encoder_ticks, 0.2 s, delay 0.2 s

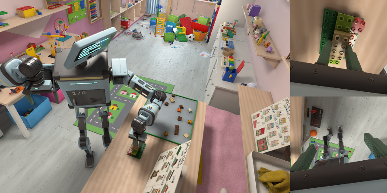R joints 141 35 -78 97 -59 114 -108, 397 -165 426, 0 0 -100, 0 -100 0, 110. L joints 78 55 -60 103 74 -97 12, 476 323 58, -1 0 -100, -51 -86 0, 31. Torso joints 459. Base. Camera 1150 167 1081, -73 19 -65, 19 98 8
3649,2441,1165,3151,1381,3349,821,110,2940,2672,1360,3221,2885,944,2182,31,459,0,0,2048

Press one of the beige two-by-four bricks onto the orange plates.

3652,2438,1166,3146,1381,3351,820,110,2939,2670,1360,3218,2886,942,2181,0,458,0,0,2048
